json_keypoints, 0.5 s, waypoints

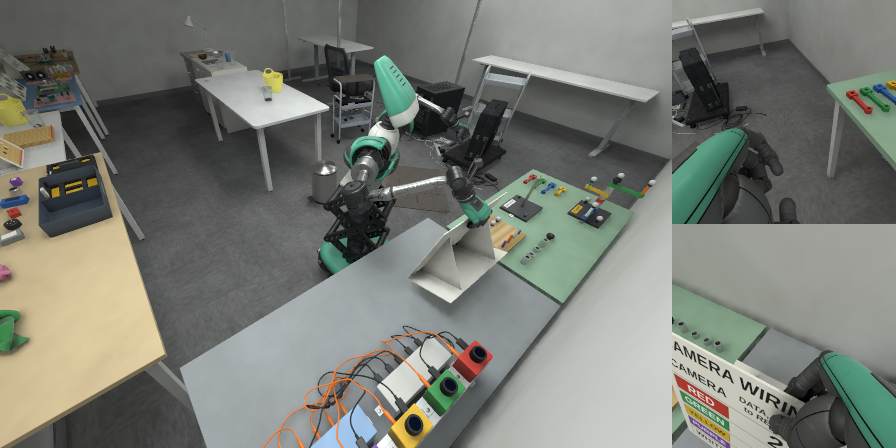R 506 -385 1098, 4 48 -88, 93 -33 -14, 0, tips 15 39 124, 21 51 126, 4 49 123, -12 46 121, -28 49 109. L 441 470 990, 44 -20 -88, -42 -91 0, 14, tips 17 -27 107, 17 -68 108, 6 -43 74, -10 -40 66, -21 -39 59. Base. Camera 336 -1282 1748, -28 68 -68, 92 40 2
{"right": {"points": [501.5, -442.0, 1203.1, 496.6, -381.2, 1099.3, 515.2, -387.8, 1096.5], "thumb": [15.5, 38.7, 123.9], "index": [20.9, 51.3, 125.9], "middle": [3.8, 49.1, 122.8], "ring": [-11.7, 46.5, 121.5], "little": [-28.0, 49.2, 109.0]}, "left": {"points": [388.0, 494.2, 1095.2, 433.7, 455.0, 990.0, 447.8, 485.4, 990.2], "thumb": [16.7, -27.0, 106.5], "index": [17.3, -67.9, 108.2], "middle": [6.0, -43.2, 73.8], "ring": [-9.8, -40.0, 66.4], "little": [-21.5, -39.4, 59.0]}, "base": [0.0, 0.0, 0.000]}

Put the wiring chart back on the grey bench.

{"right": {"points": [553.9, -481.3, 1134.0, 534.4, -411.2, 1038.1, 552.4, -417.5, 1031.9], "thumb": [17.7, 72.1, 106.7], "index": [18.3, 25.2, 112.0], "middle": [4.9, 40.4, 117.3], "ring": [-11.0, 42.4, 119.4]}, "left": {"points": [387.3, 494.3, 1095.4, 433.1, 455.1, 990.3, 447.2, 485.4, 990.5], "thumb": [16.8, -27.1, 106.5], "index": [17.1, -68.1, 108.2], "middle": [6.0, -43.2, 74.0], "ring": [-9.8, -39.9, 66.4], "little": [-21.5, -39.4, 58.8]}, "base": [0.1, 0.1, 0.000]}
